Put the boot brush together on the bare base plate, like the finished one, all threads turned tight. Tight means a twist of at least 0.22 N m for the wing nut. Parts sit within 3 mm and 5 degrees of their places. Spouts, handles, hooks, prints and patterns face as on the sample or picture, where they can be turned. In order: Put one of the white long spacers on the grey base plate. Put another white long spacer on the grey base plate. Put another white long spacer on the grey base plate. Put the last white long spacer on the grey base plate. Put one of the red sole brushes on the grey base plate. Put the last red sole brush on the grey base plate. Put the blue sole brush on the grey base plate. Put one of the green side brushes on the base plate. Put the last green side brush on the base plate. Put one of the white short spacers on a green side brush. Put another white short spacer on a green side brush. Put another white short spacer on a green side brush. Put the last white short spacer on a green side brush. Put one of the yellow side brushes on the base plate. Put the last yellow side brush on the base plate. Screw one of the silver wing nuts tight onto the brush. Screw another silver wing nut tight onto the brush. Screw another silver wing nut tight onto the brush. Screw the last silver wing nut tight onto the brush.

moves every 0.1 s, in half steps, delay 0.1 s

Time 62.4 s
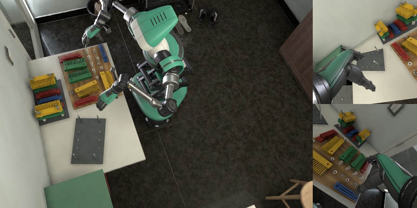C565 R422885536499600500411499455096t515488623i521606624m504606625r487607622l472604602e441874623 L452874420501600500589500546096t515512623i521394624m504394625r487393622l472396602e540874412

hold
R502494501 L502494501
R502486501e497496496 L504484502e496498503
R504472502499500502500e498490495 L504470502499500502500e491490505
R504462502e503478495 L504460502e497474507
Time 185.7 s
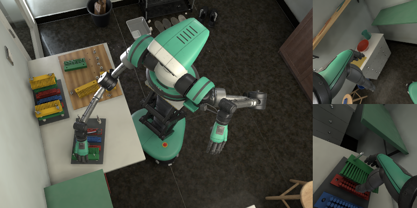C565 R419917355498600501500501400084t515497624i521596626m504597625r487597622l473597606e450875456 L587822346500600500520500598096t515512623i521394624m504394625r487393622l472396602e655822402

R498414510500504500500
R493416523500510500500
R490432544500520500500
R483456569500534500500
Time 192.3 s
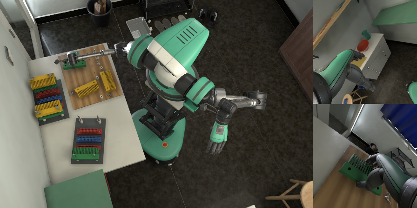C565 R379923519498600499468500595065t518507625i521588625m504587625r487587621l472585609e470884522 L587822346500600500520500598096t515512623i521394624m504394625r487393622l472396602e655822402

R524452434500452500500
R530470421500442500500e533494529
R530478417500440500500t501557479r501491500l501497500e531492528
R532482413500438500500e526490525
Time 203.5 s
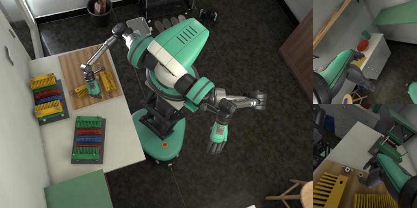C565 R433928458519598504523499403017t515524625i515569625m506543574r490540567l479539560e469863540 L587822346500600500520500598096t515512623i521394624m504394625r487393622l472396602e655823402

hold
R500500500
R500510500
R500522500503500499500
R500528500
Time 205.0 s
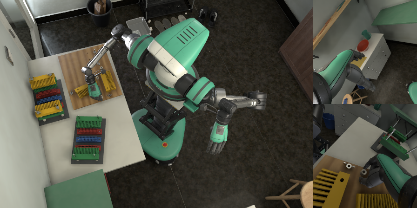C565 R433935458520598505522501403015t515526625i515569625m506543574r490540567l478539559e467864538 L587822346500600500520500598096t515512623i521394624m504394625r487393622l472396602e655822402

Rt500505500i500496500
Rt500505500i500496500
Rt499505500i500496500
Rt500505500i501495500
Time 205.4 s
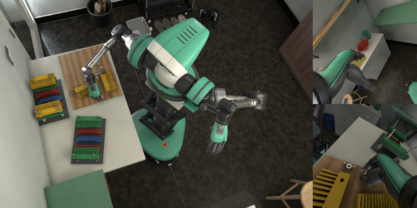C565 R433935458520598505522501403006t515532625i515564625m506543574r490540567l478539559e468864538 L587822346500600500520500598096t515512623i521394624m504394625r487393622l472396602e655822402

Rt500502499i500498499r500500499
Rt501506498i501494498m500500499r500500498l500500499
Rt501510496i501490496m500500497r500500497l501500497
R500498500t501511496i501489497r500500497
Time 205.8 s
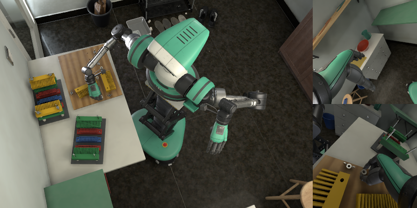C565 R433935458520598505522501403004t515534624i515563625m506543574r490540565l478539559e468864538 L587822346500600500520500598096t515512623i521394624m504394625r487393622l472396602e655822402

R500482500m500500497r500500497l501501497
R501464498t501511497m500500497r500500497
R500442491500498500500m500500497r500500497l500501498
R499428478500496500500t501510497i502489497m500500497r500500497l500500498
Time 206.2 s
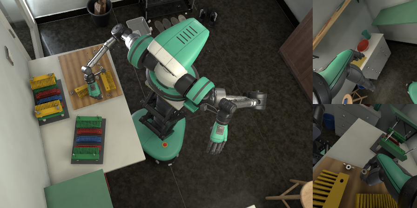C565 R433931458520598505522501403004t515534624i515562625m507544570r490540561l479540555e468863539 L587822346500600500520500598096t515512623i521394624m504394625r487393622l472396602e655822402

R501424452500492500500
R501430428500488500500m500500497r500501497l500501498e436472472
R501436410498486499500e417462456
R502442402498486499500m500500497l500501498e411458445
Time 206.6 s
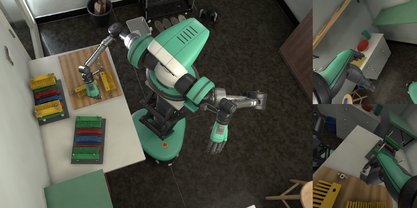C565 R433916447519598507529501404004t516534624i516562625m507544566r490540558l479541553e456857534 L587822346500600500520500598096t515512623i521394624m504394625r487393622l472396602e655822402

R501448408498486499500e428480437
R500454416498488499500m500501498r500501499l500501499e455524432
R499454418498488499500e470552422
R502454415498486499500
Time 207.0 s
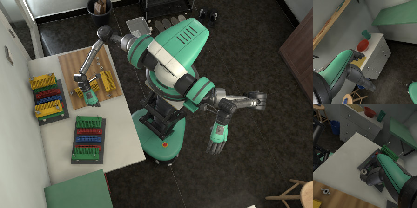C565 R433905429519598508538501407004t516534624i516562625m507544564r490541557l478542551e445859521 L587822346500600500520500598096t515512623i521394624m504394625r487393622l472396602e655822402

R501454419497486501500m500501499r499501499
R499466431499490502500
R501484452500494500500
R501504474500496500500
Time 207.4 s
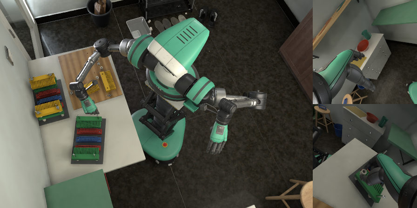C565 R433898414517598510545501411005t516534624i516562625m507545563r490542556l478542551e440866505 L587822346500600500520500598096t515512623i521394624m504394625r487393622l472396602e655822402

R500516491
R498512499497500501500
hold
hold
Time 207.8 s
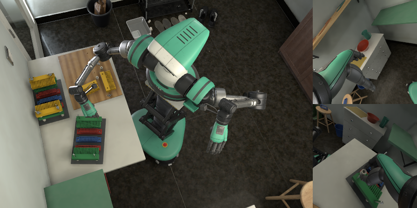C565 R433900412517598509546500411005t516534624i516562625m507546563r490542556l478542551e441867504 L587822346500600500520500598096t515512623i521394624m504394625r487393622l472396602e655822402

hold
R500506500
R497512501502500501500
R497516501
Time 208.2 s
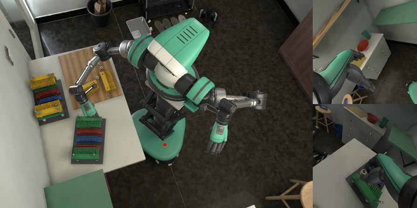C565 R433901412517598510546501411005t516534624i516562625m507546563r490542556l478542551e441867504 L587822346500600500520500598096t515512623i521394624m504394625r487393622l472396602e655822402

R498514499
R500514500
R500514500
R500522500
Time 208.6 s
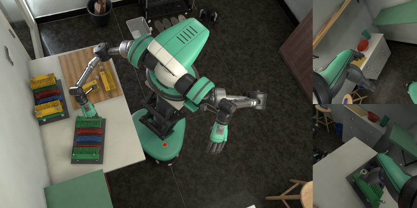C565 R432904412517598510546501411005t516534624i516562625m507546563r490542556l478542551e441868504 L587822346500600500520500598096t515512623i521394624m504394625r487393622l472396602e655822402

R500530500
R502540501
R500546500
R500540500
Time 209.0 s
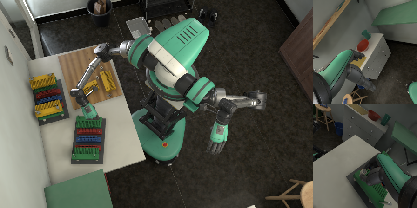C565 R432912412517598510546501411005t516534624i516562625m507546563r490542556l478542551e443870503 L587822346500600500520500598096t515512623i521394624m504394625r487393622l472396602e655822402

R500528500
R500520500
R500516500
R500510500
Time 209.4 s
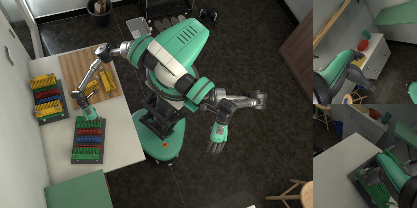C565 R432917412517598510546501411005t516534624i516562625m507546563r490542556l478542551e444872503 L587822346500600500520500598096t515512623i521394624m504394625r487393622l472396602e655822402

hold
hold
Rt501508498i501492497r500501500
Rt500503499i500497499
Rt500499500i500501500r500499500
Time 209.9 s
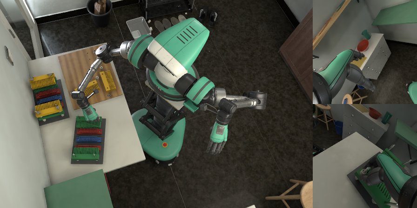C565 R432917412517598510546501411005t516534624i516562625m507546563r490542556l478542551e444872503 L587822346500600500520500598096t515512623i521394624m504394625r487393622l472396602e655822402

Rt500499500i500501500r500499500
Rt500498500i500502500
Rt500498500i500502500
Rt500493500i500505500m500500502r500500501l500499501
Rt500491500m500499505r500498503l500500503
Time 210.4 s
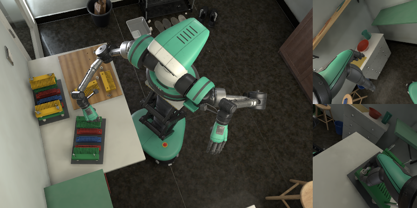C565 R432917412517598510546501411009t516531624i515565625m507546563r490542556l478542551e444872503 L587822346500600500520500598096t515512623i521394624m504394625r487393622l472396602e655822402

Rm500499506r500499505l500499504
Rt500497500m499500506l501498506
R500496500m499500506r500500503
R500482500m500499504r500500502l500500502
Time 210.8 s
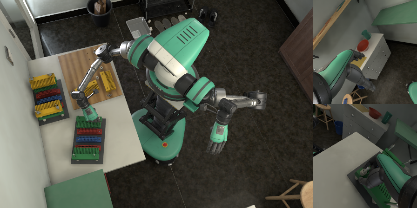C565 R432917412517598510546501411018t516524624i516569625m506545570r490540561l478540557e444872503 L587822346500600500520500598096t515512623i521394624m504394625r487393622l472396602e655822402

R500464500m500499503r500500502l500500502
R501442503t499501500r500500502
R498428508m500500501r500500502l501499502
R498428523m500500501r500500502
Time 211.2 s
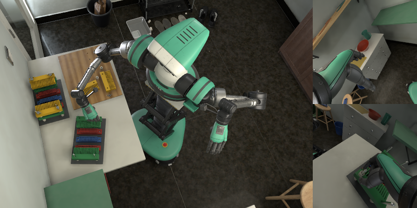C565 R432909412517598510546501411017t515524624i516569625m506543573r490540564l478540559e442869504 L587822346500600500520500598096t515512623i521394624m504394625r487393622l472396602e655822402

R495444539r500500502
R493472563
R490496582
R489518594501500498500
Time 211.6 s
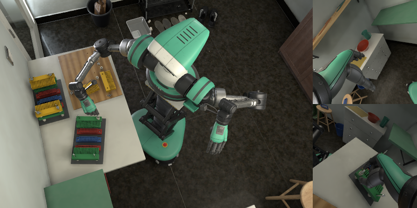C565 R431900422517598510546501411017t515524624i516569625m506543574r490540566l479539560e442861515 L587822346500600500520500598096t515512623i521394624m504394625r487393622l472396602e655822402

R489528599e530458578
R488534600e544488567
R488536600e555512557
R487536602
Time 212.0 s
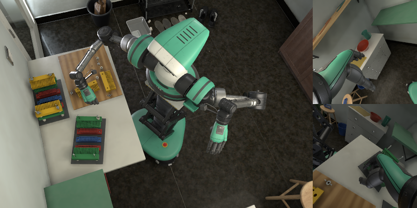C565 R429905442517598509547500412017t515524624i516569625m506543574r490540566l479539560e451857530 L587822346500600500520500598096t515512623i521394624m504394625r487393622l472396602e655823402

R488534605
R488536605
R488536605
R486536604
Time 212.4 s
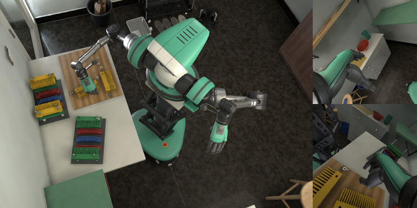C565 R427912462517598509547500412017t515524624i516569625m506543574r490540566l479539560e464861538 L587822346500600500520500598096t515512623i521394624m504394625r487393622l472396602e655822402

R487538602
R490538601
R489536599
R490532586
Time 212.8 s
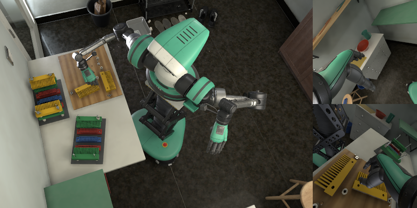C565 R424919483517598509547500412017t515524624i516569625m506543574r490540566l479539560e472863541 L587822346500600500520500598096t515512623i521394624m504394625r487393622l472396602e655822402

R493530567
R496532542
R497530521e498498499
R499520506
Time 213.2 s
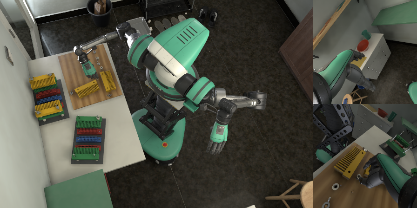C565 R422925495518598509547500412017t515524624i516569625m506543574r490540566l479539560e474863542 L587822346500600500520500598096t515512623i521394624m504394625r487393622l472396602e655822402

R502508501
hold
hold
R500512500
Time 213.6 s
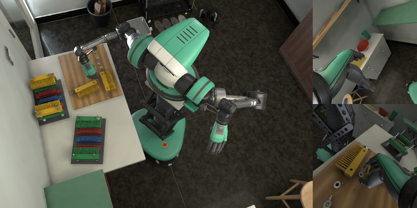C565 R422927495518598510547500412017t515524624i516569625m506543574r490540566l479539560e474863542 L587822346500600500520500598096t515512623i521394624m504394625r487393622l472396602e655822402

R498524499
R498530499
R498530499
R500526500
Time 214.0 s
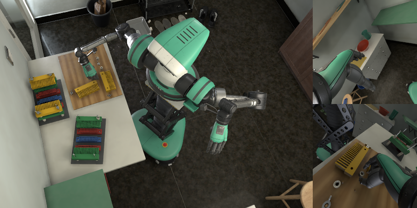C565 R422932495518598510547500412017t515524624i516569625m506543574r490540566l479539560e473865541 L587822346500600500520500598096t515512623i521394624m504394625r487393622l472396602e655822402

R500520500
hold
hold
R501500498
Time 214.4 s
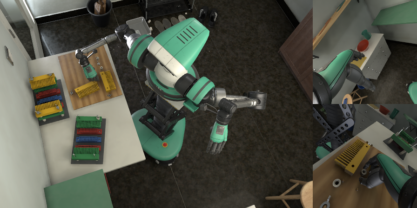C565 R422935495518598510547500412017t515524624i516569625m506543574r490540566l479539560e473865540 L587822346500600500520500598096t515512623i521394624m504394625r487393622l472396602e655822402

hold
Rt500502500i499498500
Rt500504500i499496500
Rt500504500i499495500
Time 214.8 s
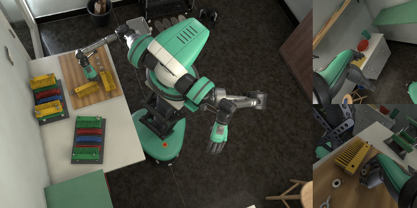C565 R422935495518598510547500412015t515525624i515569625m506543574r490540566l479539560e473866540 L587822346500600500520500598096t515512623i521394624m504394625r487393622l472396602e655822402

Rt500504500i500495500
Rt500504500i501494500
Ri501494500
Rt500503500i501494500
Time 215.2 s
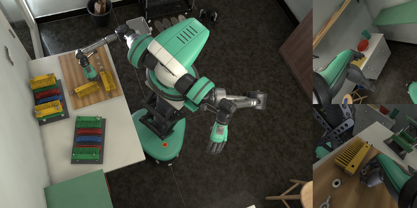C565 R422935495518598510547500412008t515530624i515562626m506543574r490540566l479539560e473866540 L587822346500600500520500598096t515512623i521394624m504394625r487393622l472396602e655822402

Rt500502499i500497499
Rt501506498i501494497m500500498r500500498l500500498
Rt501511497i501490496m500500497r500500497
R500496500t501511497m500500497r500500497l501500497
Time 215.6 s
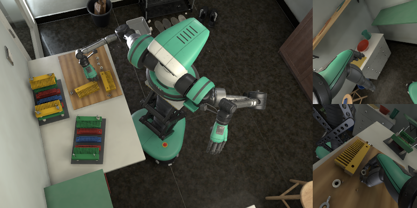C565 R422935495518598510547500412006t515531624i516560625m506544573r490540565l479539559e473866540 L587822346500600500520500598096t515512623i521394624m504394625r487393622l472396602e655822402

R500480500m500500497r500500497
R499464497t502511497m500500497r500500497l501501497
R497456483500504500500m500500497r500500497
R491456463500508500500t502510497m500500497r500500497l500500498
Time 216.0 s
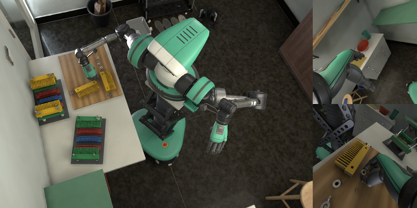C565 R422931495517598510547500412005t515532624i516560625m506544569r490540561l479540556e473864541 L587822346500600500520500598096t515512623i521394624m504394625r487393622l472396602e655822402

R485460438500512500500m500500497r500501497l500500498e480496495
R478462415500514500500e468496487
R477462403498518499500m500500497r500501498l500501498e463500480
R475458398498518499500e458498476
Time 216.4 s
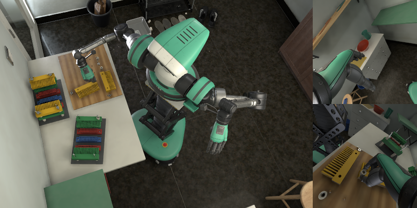C565 R419922481518598509539501408005t515532624i516560625m506544566r490541558l479540553e468864538 L587822346500600500520500598096t515512623i521394624m504394625r487393622l472396602e655822402

R476460396500518500500e455494474
R476460396499520502500m500501498r500501499l500501499e452492471
R476460396497520501500e451488468
R476462396497520501500e448484465
